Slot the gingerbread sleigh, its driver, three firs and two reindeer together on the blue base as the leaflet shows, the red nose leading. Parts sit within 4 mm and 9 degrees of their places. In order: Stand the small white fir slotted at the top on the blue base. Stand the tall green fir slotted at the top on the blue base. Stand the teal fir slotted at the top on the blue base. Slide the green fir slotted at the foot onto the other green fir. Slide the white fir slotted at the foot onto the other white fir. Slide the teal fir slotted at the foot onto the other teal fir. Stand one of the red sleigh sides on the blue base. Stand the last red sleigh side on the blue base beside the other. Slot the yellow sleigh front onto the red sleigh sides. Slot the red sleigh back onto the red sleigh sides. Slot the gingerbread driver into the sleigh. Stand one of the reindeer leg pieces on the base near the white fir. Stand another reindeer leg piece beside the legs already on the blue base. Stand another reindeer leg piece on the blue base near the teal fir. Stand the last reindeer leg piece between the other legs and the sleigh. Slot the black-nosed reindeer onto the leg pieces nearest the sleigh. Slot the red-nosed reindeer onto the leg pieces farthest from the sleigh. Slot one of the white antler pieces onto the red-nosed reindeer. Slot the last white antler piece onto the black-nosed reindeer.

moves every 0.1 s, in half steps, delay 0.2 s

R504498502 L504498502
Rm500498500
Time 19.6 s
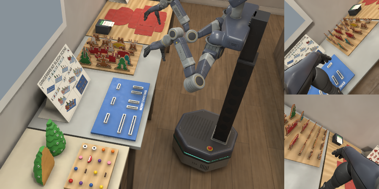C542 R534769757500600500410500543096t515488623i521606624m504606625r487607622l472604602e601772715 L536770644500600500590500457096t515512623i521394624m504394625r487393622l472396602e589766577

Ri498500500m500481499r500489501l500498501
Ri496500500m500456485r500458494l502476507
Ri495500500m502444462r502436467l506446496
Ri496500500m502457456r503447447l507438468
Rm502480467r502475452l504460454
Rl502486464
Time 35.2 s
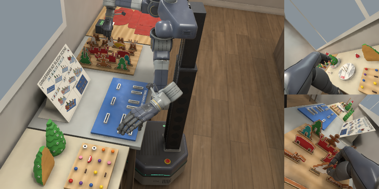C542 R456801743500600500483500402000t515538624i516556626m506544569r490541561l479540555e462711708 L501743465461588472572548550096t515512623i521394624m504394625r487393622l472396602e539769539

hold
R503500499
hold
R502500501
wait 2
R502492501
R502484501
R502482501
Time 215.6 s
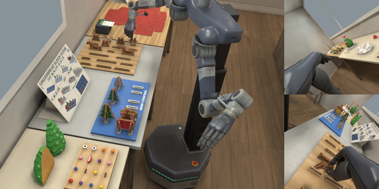C542 R497801750500600500483500401000t515537624i517555626m506544569r490541561l478540556e564723754 L580742451467588465560548564096t515512623i521394624m504394625r487393622l472396602e602769530

R483476404497502501500
R483486398497502503500e502494501
R486494397e496494500
R491498395499502502500e494500500
R495500395497504501500e487500499
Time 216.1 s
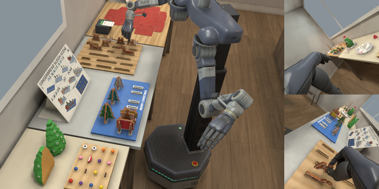C542 R492796727499600498482498402000t515537624i517555626m506544569r490541561l478540556e565719755 L580742451467588465560548564096t515512623i521394624m504394625r487393622l472396602e603769530

R500498394497504503500t502505499m500500499l501500499e487498499
R505498396e481498499
R512500397497502503500e473494498
R516500396e471496497
R522498399497502501500e464494494
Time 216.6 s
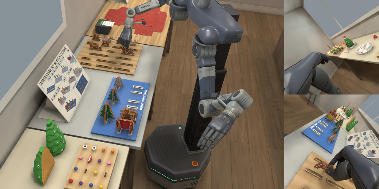C542 R491796698497600497479497402000t515537625i517555626m506544568r490541561l479540555e560718754 L580743451467588465560548564096t515512623i521394624m504394625r487393622l472396602e602769530

R526498398497502503500e457486493
R530502400
R531504402499504502500
R531506407499504502500e414466474
R533510414e403458458
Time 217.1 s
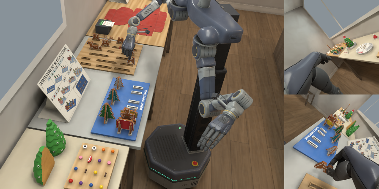C542 R498796670496600496478495403000t516537625i517555626m506544568r490541561l479540555e545714752 L580743451467588465560548564096t515512623i521394624m504394625r487393622l472396602e602769530

R533514423497502501500e423492462
R532518431496502500500e465554479
R527520438e495598491
R525532443498504504500e506616485
R524548447498504504500e512620475
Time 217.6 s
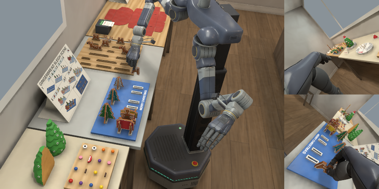C542 R506800647495600494476493403000t516537625i517555626m506544568r490541561l479540555e530720744 L580743450468588465561548564096t515512623i521394624m504394625r487393622l472396602e603769530

R516550461
R508544481
R504526495
R502510501
R501500503
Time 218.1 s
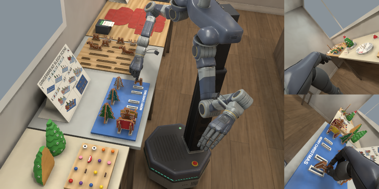C542 R510812637494600494475492404000t516537625i517555626m506544568r490541561l479540555e532741739 L580743450467588465560548564096t515512623i521394624m504394625r487393622l472396602e602768530

hold
hold
hold
hold
R500500504
hold
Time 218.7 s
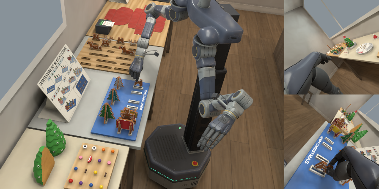C542 R510812637493600494475492404000t516537625i517555626m506544568r490541561l479540555e532741739 L580743450467588465560548564096t515512623i521394624m504394625r487393622l472396602e603769530

hold
R502500501500498500500
R502504501502496501500
R501506503504494502500
R503506503
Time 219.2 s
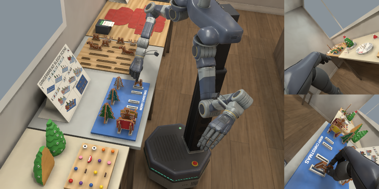C542 R510812637493600494476493403000t516537625i517555626m506544568r490541561l479540555e532740739 L580743450467588465560548564096t515512623i521394624m504394625r487393622l472396602e603768530

R501508503502498501500
R501512503
R506510500
R511504500498500499500
R506504500498500495500
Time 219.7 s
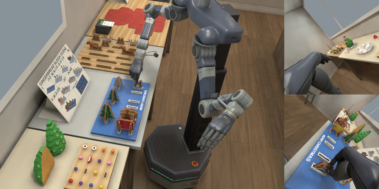C542 R510815637493600496478494403000t516537625i517555626m506544568r490541561l479540555e531741738 L580743450467588465560548564096t515512623i521394624m504394625r487393622l472396602e603768530

R499508502499500491500
R494514504499498487500
R490516504497500486500
R490508503
hold
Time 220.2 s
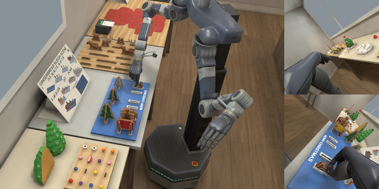C542 R510818637502600494478495403000t515537625i517555626m506544568r490541561l479540555e523734735 L580743450467588465560548564096t515512623i521394624m504394625r487393622l472396602e602768530

hold
Rt500504499i500496499
Rt500501500i500499500
Rt500499500i500501500
Rt500498500i500502500
Rt500496500i500503500
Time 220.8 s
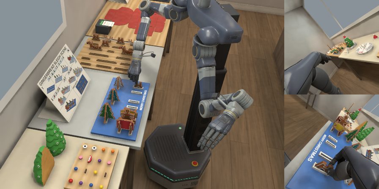C542 R509818637503600494478494403000t515536625i516556626m506544568r490541561l479540555e522733735 L580743450467588465560548564096t515512623i521394624m504394625r487393622l472396602e603768530

Rt501495500i500504500
Rt500493499i499508499m500500502r500500502l500500502
Rr500499503
Rt500497500m500500502l500500503
Rm500500502r500500502
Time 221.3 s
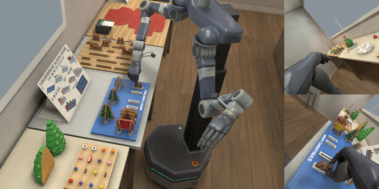C542 R509818638503600494478495403007t516530624i516561626m506544569r490541562l479540556e522733735 L580743450467588465560548564096t515512623i521394624m504394625r487393622l472396602e603768530

Rm500500502r500500502l500500502
R502490501t500501500m500500502r500500502
R504476502m500500502l500499501
R503462503m500500502
R501456503m500500502
